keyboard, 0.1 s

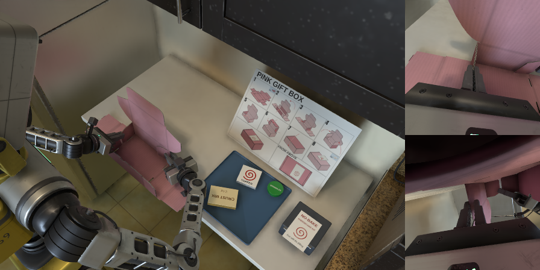R -129 1051 686, -51 25 82, -85 -1 -53, 10. L -325 1046 775, 57 52 64, 74 0 -67, 2. Base. Camera 1904, 0 80 60, 100 0 0

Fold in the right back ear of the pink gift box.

R> d2 w1 x1 L> x2
